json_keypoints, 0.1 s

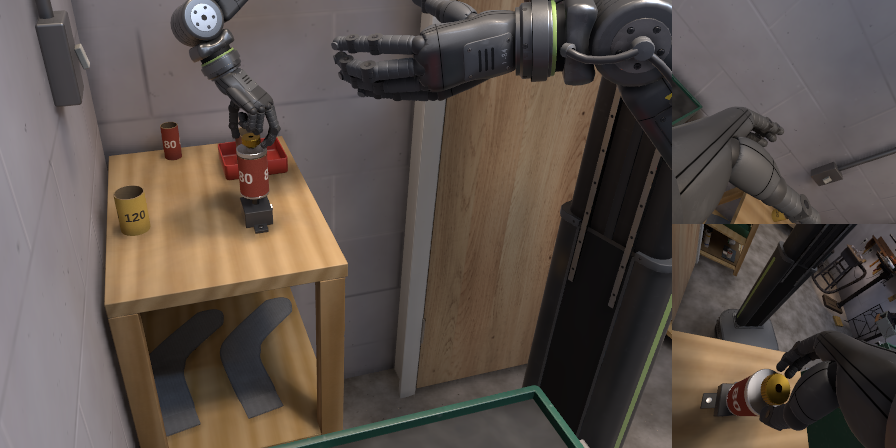R 414 -394 1025, 10 -10 -99, -65 75 -14, 41, tips 12 13 105, 20 66 105, 5 66 105, -8 34 56, -18 33 50. L 478 57 1325, 17 -98 2, -95 -16 28, 81, tips 13 10 103, 18 -89 104, 3 -89 105, -11 -90 102, -24 -88 86. Base. Camera 811 509 1474, -45 -71 -54, -85 53 0
{"right": {"points": [402.5, -382.7, 1143.7, 433.9, -417.1, 1029.0, 394.2, -371.6, 1020.7], "thumb": [12.4, 12.6, 104.9], "index": [19.6, 65.9, 105.2], "middle": [5.5, 66.4, 105.4], "ring": [-8.4, 34.0, 55.8], "little": [-17.9, 32.9, 50.1]}, "left": {"points": [457.3, 174.9, 1322.9, 430.4, 48.7, 1339.5, 525.5, 64.7, 1310.9], "thumb": [12.6, 10.3, 103.3], "index": [17.8, -89.0, 104.3], "middle": [3.3, -89.5, 105.3], "ring": [-10.6, -90.1, 102.1], "little": [-23.7, -87.9, 85.7]}, "base": [0.0, 0.0, 0.000]}

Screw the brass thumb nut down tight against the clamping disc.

{"right": {"points": [400.9, -383.6, 1143.3, 436.4, -414.3, 1028.7, 390.7, -374.7, 1020.2], "thumb": [12.3, 12.9, 104.9], "middle": [5.5, 66.5, 105.3], "ring": [-8.4, 34.2, 55.8], "little": [-17.7, 32.9, 50.2]}, "left": {"points": [457.1, 174.9, 1322.9, 430.1, 48.7, 1339.6, 525.2, 64.7, 1311.0]}}
